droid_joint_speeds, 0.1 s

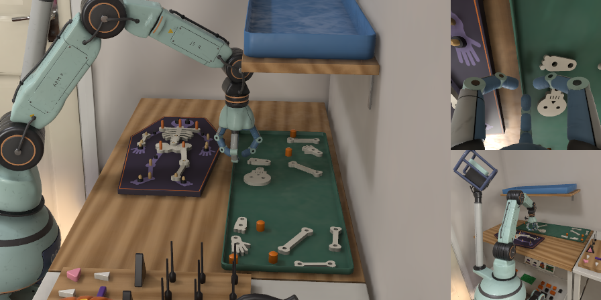R joints -15 16 91 -3 59 51, 507 131 30, 1 2 -100, 82 -57 0, 28, tips 0 -22 132, 19 11 133, -19 11 133. Torso joints 28. Base. Camera 565 -1535 745, -5 92 -38, 100 5 1

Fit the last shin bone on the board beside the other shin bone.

[0.11, 0.57, -1.02, -0.01, 0.46, -0.63, 0.81, 0.000, 0.000, 0.000, 0.000, 0.000, 0.000, 0.000, 0.000, 0.000, 0.000, 0.000, 0.000, 0.00]
